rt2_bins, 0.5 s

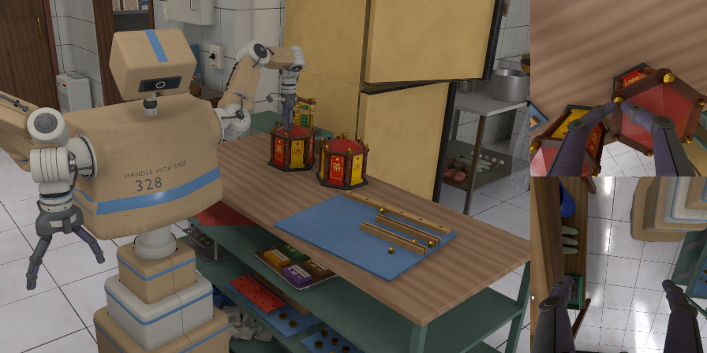R 289 -372 190, 0 0 -100, 0 100 0, 126, tips 0 -74 146, 0 74 147. L -143 707 178, 0 0 -100, -89 45 0, 4, tips 0 11 146, 0 -9 147. Base. Camera 1250 -705 790, -68 63 -38, 68 74 1

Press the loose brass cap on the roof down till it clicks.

0 128 127 128 128 128 128 0 128 128 128 128 128 128 128 128 123 128 128 128 255 128 112 120 128 150 116 128 128 128
